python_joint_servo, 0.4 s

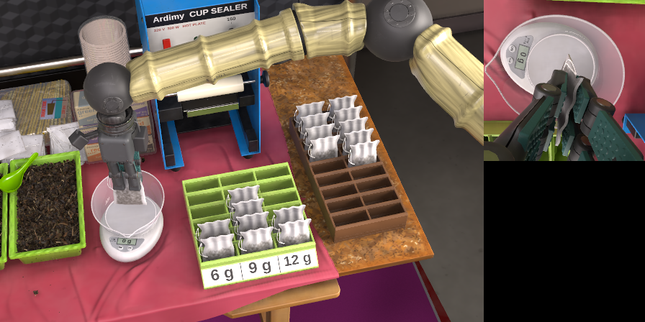R joints 111 20 60 68 117 79 15, 920 -104 132, 0 0 -100, 42 -91 0, 8. Torso joints 422. Base. Camera 235 640 1274, 34 -58 -74, -87 -48 -2
arm.servo_j([1.943, 0.351, 1.051, 1.189, 2.042, 1.378, 0.266])
arm.gripper.move(0.008)
torso.move(0.422)
base.move(0.000, 0.000, 0.000)

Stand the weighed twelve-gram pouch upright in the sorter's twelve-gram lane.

arm.servo_j([2.049, 0.478, 1.055, 1.403, 2.034, 1.390, 0.277])
arm.gripper.move(0.006)
